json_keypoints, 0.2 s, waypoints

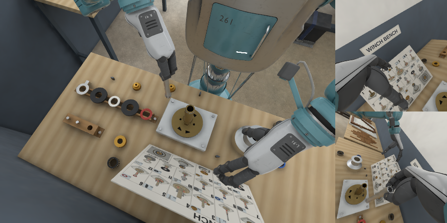R 425 -137 379, 1 2 -100, 69 73 2, 13, tips 15 33 124, 24 62 125, 6 59 124. L 544 82 339, -2 -28 -96, -96 27 -6, 96, tips 15 12 123, 21 -106 124, 4 -106 125. Base. Camera 643 -20 725, -32 -17 -93, -39 92 -4
{"right": {"points": [423.8, -139.6, 499.3, 414.0, -149.2, 379.0, 436.4, -125.5, 379.7], "thumb": [15.4, 33.1, 123.7], "index": [23.8, 62.0, 125.3], "middle": [6.3, 59.4, 124.3]}, "left": {"points": [546.6, 115.8, 453.9, 488.7, 97.4, 335.2, 600.2, 66.0, 342.5], "thumb": [15.2, 12.0, 123.1], "index": [21.2, -105.6, 124.2], "middle": [4.1, -106.2, 125.3]}, "base": [0.0, 0.0, 0.000]}

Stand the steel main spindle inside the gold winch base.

{"right": {"points": [420.4, -92.7, 500.3, 416.3, -97.8, 380.0, 428.1, -81.3, 380.7], "thumb": [18.2, 53.2, 116.6], "index": [21.3, 48.1, 120.2], "middle": [6.0, 51.9, 120.9]}, "left": {"points": [547.0, 131.8, 382.7, 485.9, 107.8, 266.8, 594.3, 67.6, 275.9]}, "base": [-0.1, -0.1, 0.000]}
